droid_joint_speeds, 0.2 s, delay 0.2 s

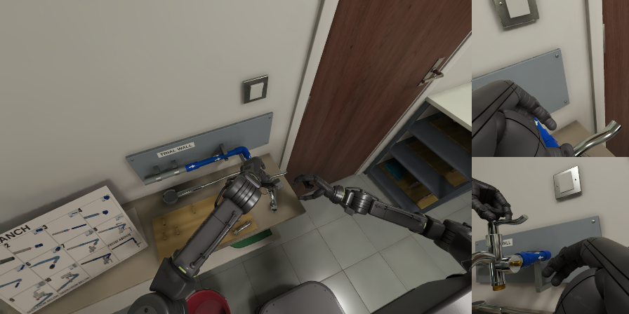R joints 14 45 -40 118 9 -3 81, 478 -53 137, 27 89 -38, 81 1 59, 43, tips 13 11 104, 20 67 105, 5 66 105, -8 34 56, -18 33 50. L joints 76 50 -67 116 64 -56 67, 528 67 254, 4 -53 -85, -97 18 -16, 11, tips 18 -24 103, 13 -59 105, 5 -36 62, -8 -33 55, -18 -33 50. Torso joints 688. Base. Camera 229 274 826, 55 -21 -81, -38 -93 -2

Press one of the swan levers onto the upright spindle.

[0.00, 0.00, 0.00, 0.00, 0.00, 0.00, 0.00, 0.27, 0.000, -0.027, -0.002, -0.013, 0.018, -0.010, 0.005, -0.007, -0.062, 0.000, 0.000, 0.000, 0.000, 0.000, 0.000, 0.00, 0.00, 0.00, 0.00, 0.00, 0.00, 0.00, 0.72, -0.010, 0.010, -0.003, 0.000, 0.000, 0.000, 0.000, 0.000, 0.000, 0.000, 0.000, 0.000, 0.000, 0.000, 0.000, 0.000, 0.000, 0.000, 0.00]
